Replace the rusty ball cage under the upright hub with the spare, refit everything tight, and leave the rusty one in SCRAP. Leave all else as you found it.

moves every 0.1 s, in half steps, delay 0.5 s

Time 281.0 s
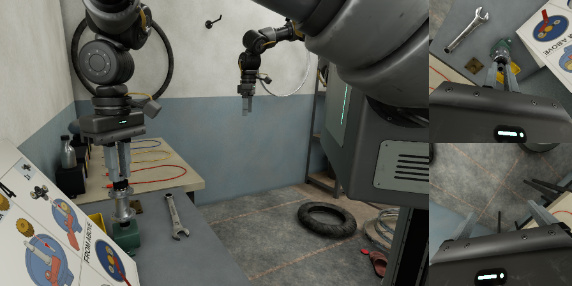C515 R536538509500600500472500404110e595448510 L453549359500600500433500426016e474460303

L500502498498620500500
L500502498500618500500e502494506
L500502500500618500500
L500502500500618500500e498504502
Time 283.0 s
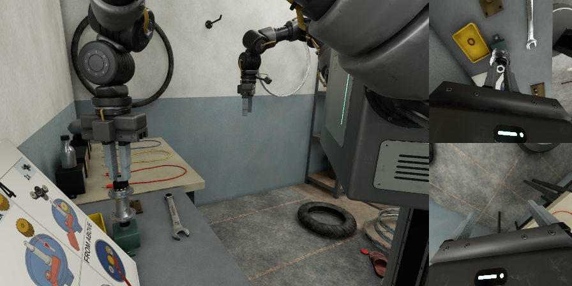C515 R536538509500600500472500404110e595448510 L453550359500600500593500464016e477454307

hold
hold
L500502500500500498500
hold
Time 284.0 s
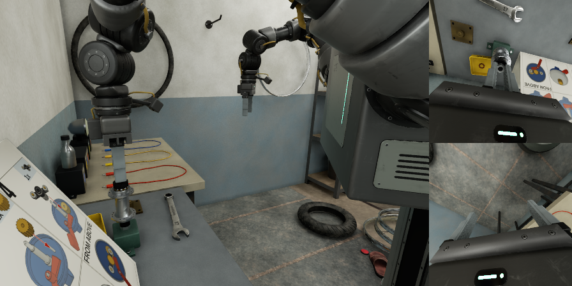C515 R536538509500600500472500404110e595448510 L453550359500600500543500410016e477454307

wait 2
L500500500500496500500
L500500500500458500500
L500502498500412500500
L500502498500386500500
L500502500500380500500
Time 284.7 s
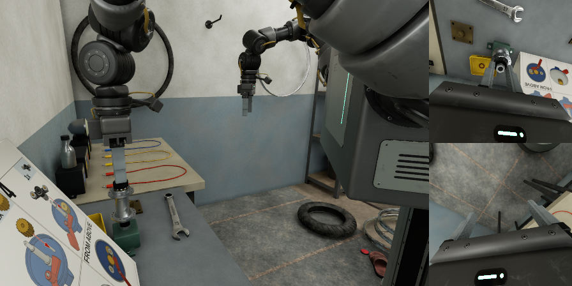C515 R536538509500600500472500404110e595448510 L453550359500600500543500410024e477454307

L500500500500380500500
L500500500500378500500e492516494
L500498500500376500500
L502500500500380500500
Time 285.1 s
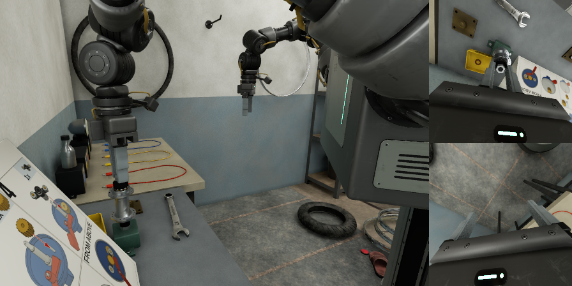C515 R536538509500600500472500404110e595448510 L453550359500600500577500436024e475457305

L502500500500380500500e498506498
L500500498500380500500e502498502
L500498498498378500500
L500498500498378500500e500498502
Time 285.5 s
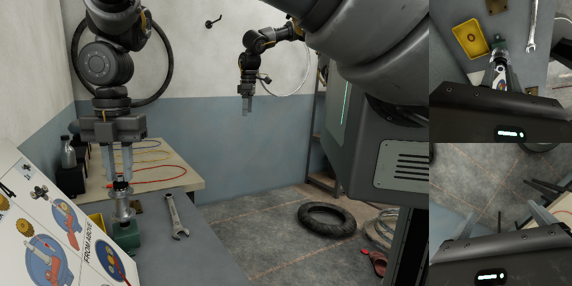C515 R536538509500600500472500404110e595448510 L453550359500600500598500520024e473461304

L500500500500378500500
L500500500500380502500e504490502
L500502500500378500500
L500498500498378500500e500500502
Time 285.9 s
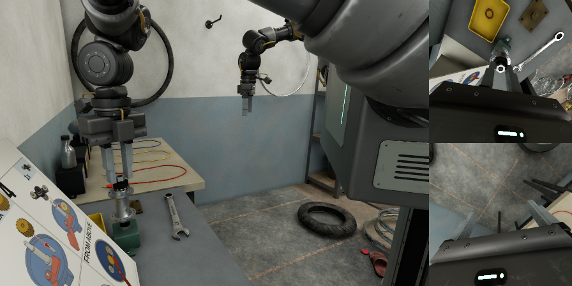C515 R536538509500600500472500404110e595449510 L453550359500600500547500588024e473463303

L500500500500378500500e502496502
L500500498500378500500
L500500500500378500500e500500500
L500500500500378500500e500498502
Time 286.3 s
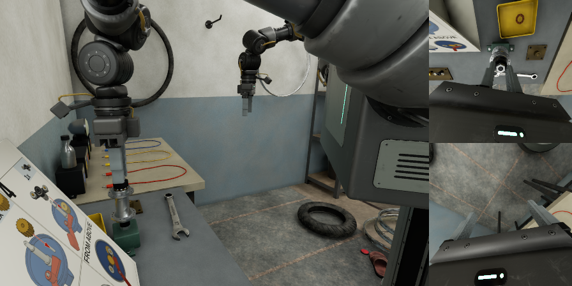C515 R536538509500600500472500404110e595448510 L453550359500600500460500592024e473462303

L500498500498378500500e502496502
L502498500500378500500e502498502
L500500500500390500500
L500500500500406500490
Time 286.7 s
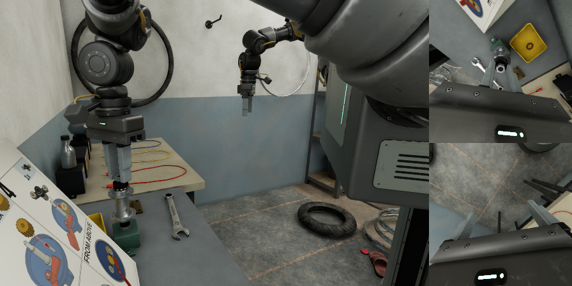C515 R536538509500600500472500404110e595448510 L453550359500600500404500527024e473462303

L500500498500440500500
L500500498500474500500
hold
hold
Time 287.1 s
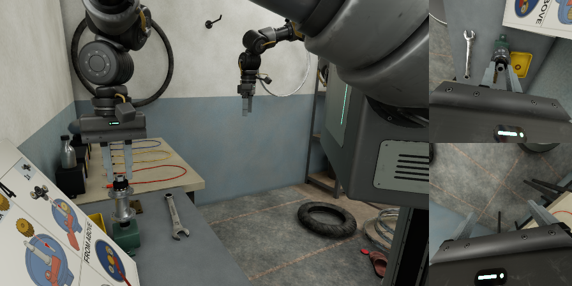C515 R536538509500600500472500404110e595449510 L453550359500600500418500442024e473462303

hold
L500500500500550500500e506486506
L500500500500600500500
L500500500500620500500
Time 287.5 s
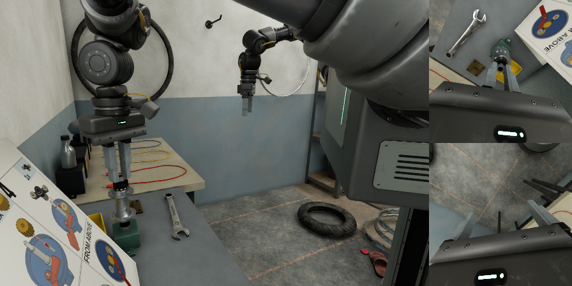C515 R536538509500600500472500404110e595449510 L453550359500600500444500417016e472464303

L500500500500620500500e510478508
L500500500500622500500
L500500500500622500500
L500500500500622500500e510478508
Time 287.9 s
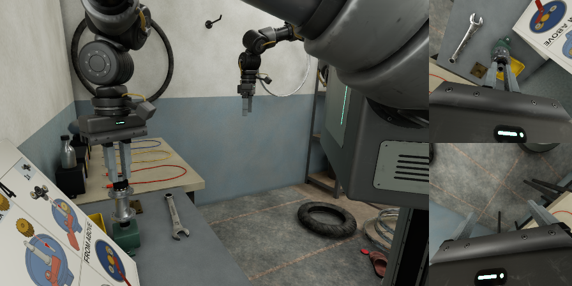C515 R536538509500600500472500404110e595449510 L453550359500600500419500441016e473462303

L502500500500622500500
L502500500500622498500e506490506
L502500500500622498500
L502500500500622500500e502498500
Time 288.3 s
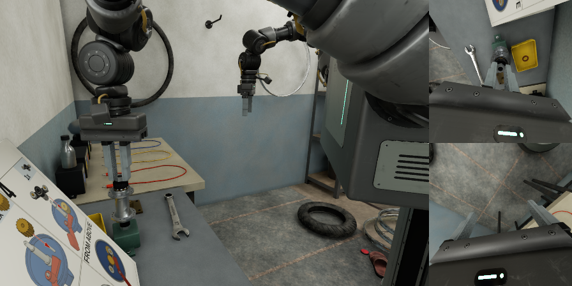C515 R536538509500600500472500404110e595449510 L453550359500600500403500526016e475458305

L502500500500622500500e498502498
L502500500500622498500
L502500498500622500500e498502498
L502500498502622500500
